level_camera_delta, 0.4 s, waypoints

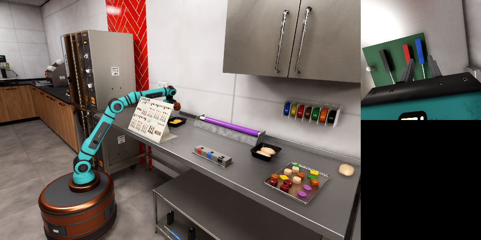R -142 538 2024, -24 94 25, 71 0 70, 34. Base. Camera 602, 0 31 95, 100 -1 0

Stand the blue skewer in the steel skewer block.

R500540497499504499500 B500500500
